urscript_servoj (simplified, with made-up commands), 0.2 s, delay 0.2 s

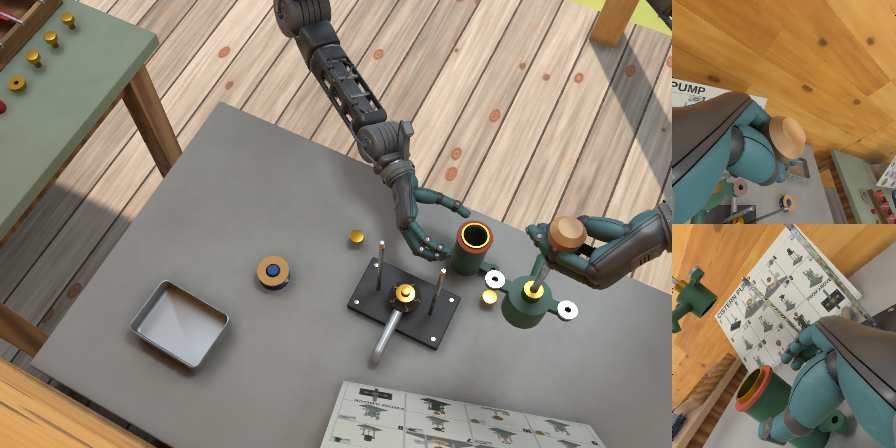R joints 1 13 -46 101 -9 -8 102, 441 133 95, 14 98 -15, 99 -14 3, 71, tips 15 4 124, 21 90 125, 4 90 126, -12 90 121. L joints 52 58 -29 93 114 -63 46, 579 232 435, -18 -93 -32, -97 13 19, 0, tips 14 -51 120, 23 -49 124, 5 -37 118, -10 -43 56. Torso joints 333. Base. Camera 984 139 1174, -41 -17 -90, -34 94 -3
right: servoj([0.0190, 0.2273, -0.8049, 1.7573, -0.1492, -0.1422, 1.7761])
right: rq_move(65)
right: set_thumb([0.015, 0.004, 0.124])
right: set_index([0.021, 0.090, 0.125])
right: set_middle([0.004, 0.090, 0.126])
right: set_ring([-0.012, 0.090, 0.121])
left: servoj([0.9133, 1.0074, -0.5138, 1.6268, 1.9886, -1.1007, 0.8027])
left: rq_move(255)
left: set_thumb([0.014, -0.051, 0.120])
left: set_index([0.023, -0.049, 0.124])
left: set_middle([0.005, -0.037, 0.118])
left: set_ring([-0.010, -0.043, 0.056])
set_torso([0.333])
set_base([0.000, 0.000, 0.0000])

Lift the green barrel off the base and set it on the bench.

right: servoj([0.1068, 0.4076, -0.8590, 1.9596, -0.0608, -0.4426, 1.7496])
right: rq_move(0)
right: set_thumb([0.015, -0.012, 0.123])
right: set_index([0.021, 0.106, 0.124])
right: set_middle([0.004, 0.106, 0.126])
right: set_ring([-0.012, 0.106, 0.121])
left: servoj([0.9215, 1.0064, -0.5166, 1.6243, 1.9830, -1.1054, 0.8027])
left: set_thumb([0.021, -0.081, 0.100])
left: set_index([0.018, -0.029, 0.112])
left: set_middle([0.004, -0.029, 0.112])
left: set_ring([-0.010, -0.043, 0.055])
set_base([0.000, 0.000, 0.0004])
